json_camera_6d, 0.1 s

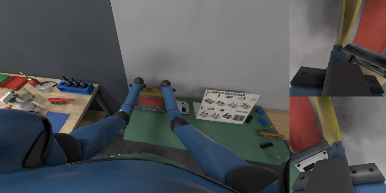R 173 -65 949, 7 10 99, 13 -99 9, 2. L -29 -88 968, 7 11 99, -13 99 -10, 2. Base. Head 9 54. Camera 1731, 0 -58 -81
{"right": {"position": [0.173, -0.065, 0.949], "rotation": [-0.989, -0.125, 0.083, 0.133, -0.987, 0.092], "gripper": 0.002}, "left": {"position": [-0.029, -0.088, 0.968], "rotation": [0.989, 0.123, -0.082, -0.131, 0.987, -0.096], "gripper": 0.002}, "base": [0.000, 0.000, 0.000], "head": [0.150, 0.950]}

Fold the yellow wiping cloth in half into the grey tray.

{"right": {"position": [0.174, -0.067, 0.954], "rotation": [-0.989, -0.125, 0.084, 0.133, -0.987, 0.090], "gripper": 0.000}, "left": {"position": [-0.028, -0.090, 0.972], "rotation": [0.989, 0.124, -0.082, -0.131, 0.987, -0.093], "gripper": 0.000}, "base": [0.000, 0.000, 0.000], "head": [0.150, 0.950]}
